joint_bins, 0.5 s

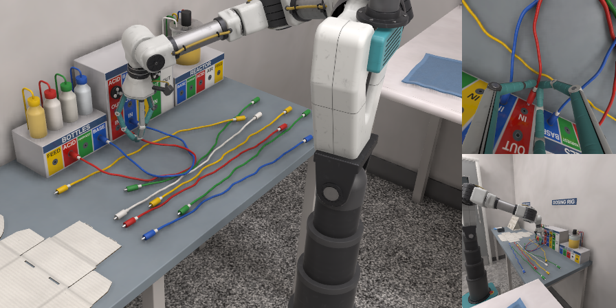R joints 67 36 -88 89 65 -75 -23, 639 -180 815, 10 -2 -99, 19 98 0, 3, tips 0 -12 199, 3 2 200, -5 5 198. Torso joints 427. Base. Camera -275 1092 1795, 37 -75 -55, -89 -46 3

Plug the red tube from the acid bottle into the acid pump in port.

130 120 130 110 131 129 121 0 128 128 128 128 128 128 128 128 128 128 128 128 128
